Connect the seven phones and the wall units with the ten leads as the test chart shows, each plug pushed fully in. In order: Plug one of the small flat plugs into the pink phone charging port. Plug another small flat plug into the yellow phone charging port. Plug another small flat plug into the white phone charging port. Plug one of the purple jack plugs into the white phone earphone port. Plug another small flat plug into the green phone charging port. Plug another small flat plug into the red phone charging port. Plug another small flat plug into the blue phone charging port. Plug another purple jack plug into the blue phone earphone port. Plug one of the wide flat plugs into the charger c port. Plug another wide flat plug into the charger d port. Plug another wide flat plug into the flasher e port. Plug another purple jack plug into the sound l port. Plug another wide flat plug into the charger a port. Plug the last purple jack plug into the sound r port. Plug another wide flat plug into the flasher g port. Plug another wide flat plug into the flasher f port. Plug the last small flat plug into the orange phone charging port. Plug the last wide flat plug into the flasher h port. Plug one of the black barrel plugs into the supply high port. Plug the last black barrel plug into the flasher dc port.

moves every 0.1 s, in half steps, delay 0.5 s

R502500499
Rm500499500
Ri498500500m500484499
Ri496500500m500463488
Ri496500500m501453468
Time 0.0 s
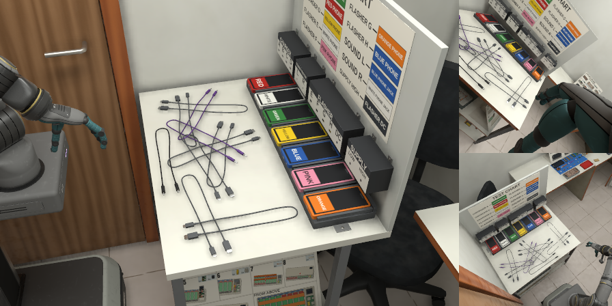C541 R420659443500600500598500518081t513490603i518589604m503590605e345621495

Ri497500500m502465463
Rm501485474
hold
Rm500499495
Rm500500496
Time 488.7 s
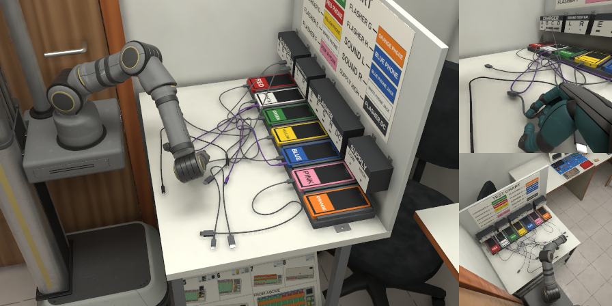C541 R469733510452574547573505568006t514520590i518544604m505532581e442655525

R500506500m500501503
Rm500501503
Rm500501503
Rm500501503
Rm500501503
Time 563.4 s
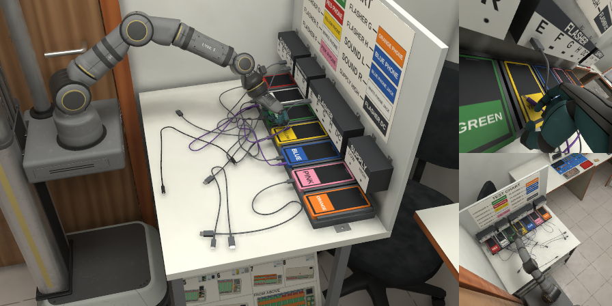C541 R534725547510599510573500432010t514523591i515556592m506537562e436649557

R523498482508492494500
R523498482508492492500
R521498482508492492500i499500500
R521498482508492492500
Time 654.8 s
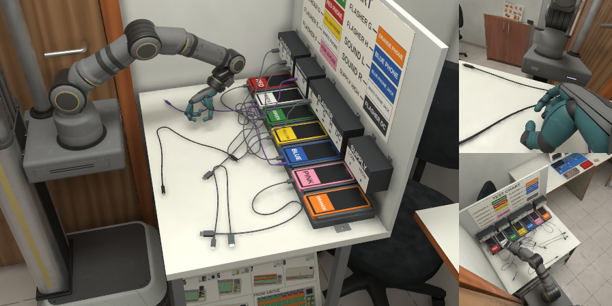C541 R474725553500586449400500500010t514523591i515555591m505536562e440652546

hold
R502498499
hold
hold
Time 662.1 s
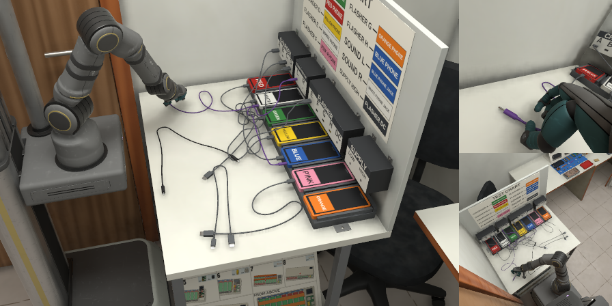C541 R450733590471589534576500565010t514523591i515555591m505536562e423629515

R498518501
R500510500
hold
hold
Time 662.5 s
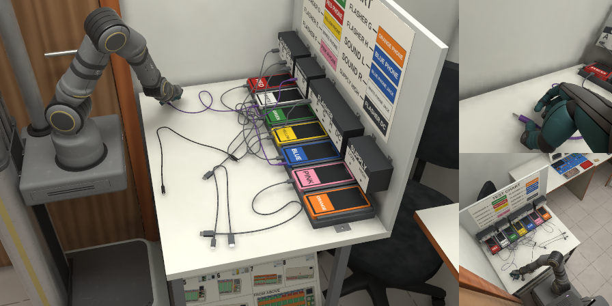C541 R445736595467586540576500564010t514523591i515555591m505536562e426632518

hold
Rt500505500i500496500
hold
Ri501495500
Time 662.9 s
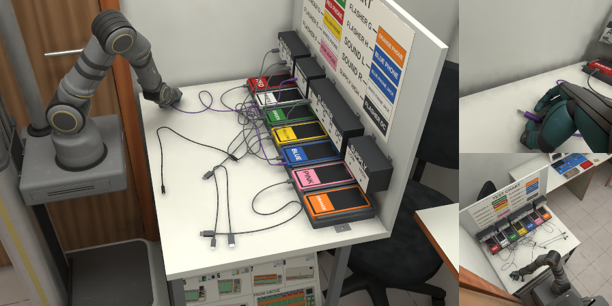C541 R445739596466585541577500564010t515524590i515555591m505536562e429634521

Ri500496500
Ri500496500
Rt499501500i500496500
Rt499502500i500496500
R501502497t499503500i500496500
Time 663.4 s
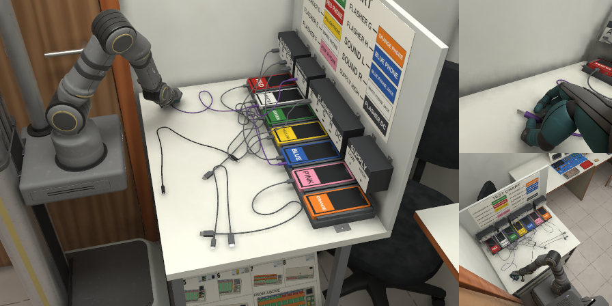C541 R445739596466585541577500564004t515528590i515552591m505536562e429634521

Rt499500500i500499500
Rt500503498i501497498m500500499
Rt500505497i501495497m500500497
Rt500506497i501495497
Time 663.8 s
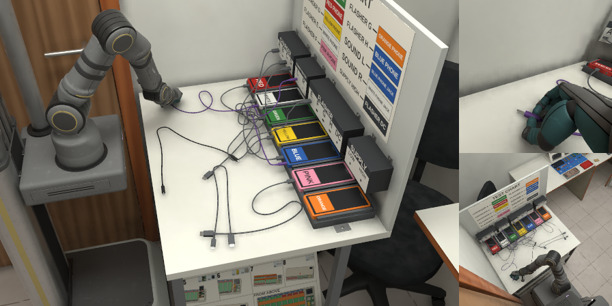C541 R445739596466585541577500564001t515529590i515548591m505536562e429634521

Rt500506497i501494497m500500497
Rt500506498m500500497
R499498498
R499492498m500500497
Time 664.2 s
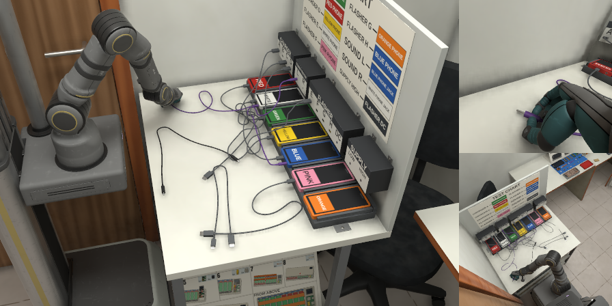C541 R445739596466585541577500564000t515530590i516546591m505536561e429634521

R500484500
R500474500t500504498i500496498m500500498
R502464499t500502499i500498499m500501498
R502458499m500501499
R502462499
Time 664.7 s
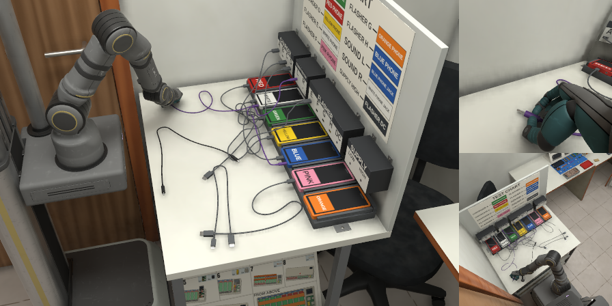C541 R445739596466585541577500564000t515530590i516546591m505536557e429634521

Rm500500501
hold
hold
R501498497
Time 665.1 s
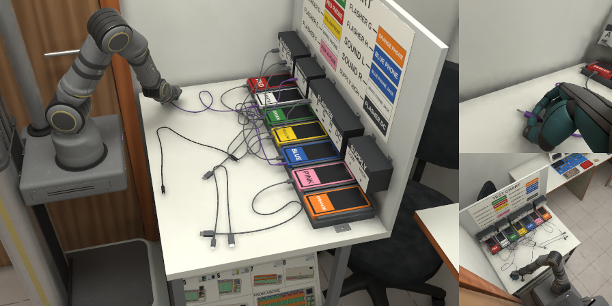C541 R445735596466585540577500564000t515530590i516546591m505537554e425631518

hold
hold
R500500500
hold
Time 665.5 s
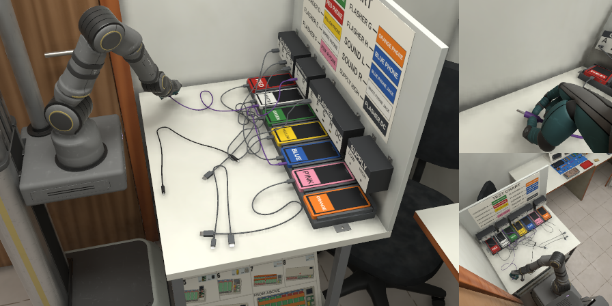C541 R445731596466585540577500564000t515530590i516546591m505537554e423629516

hold
hold
R511490495501508502500
R522480491501518502500
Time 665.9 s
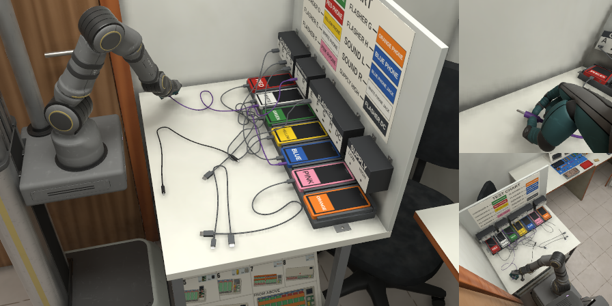C541 R445731596466585540577500564000t515530590i516546591m505537555e423629516

R535470485500530504500
R543464484500538504500
R550460481501542506500
R554462479501544506500
R559464475501544506500
